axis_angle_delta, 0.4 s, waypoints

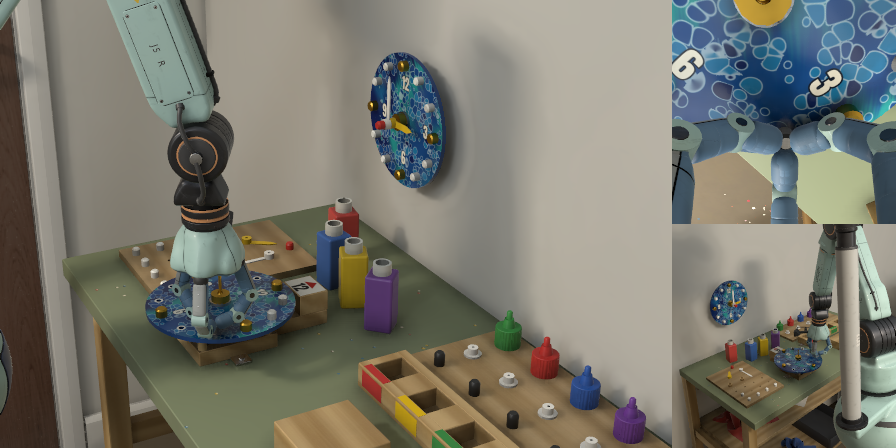R 313 -128 65, 1 0 -100, 40 -92 1, 7, tips 0 -10 132, 9 8 133, -10 6 131. Base. Camera -145 -1325 779, 43 81 -41, 88 -47 1

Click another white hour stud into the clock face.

position: -0.1 -0.2 0.4; rotation: 0.21 0.97 -0.09 0.4; gripper: 2.3; thumb: 0.0 2.3 -2.1; index: -3.0 -2.0 -3.4; middle: 3.0 -1.8 -3.1
base: 0.0 0.0 0.0
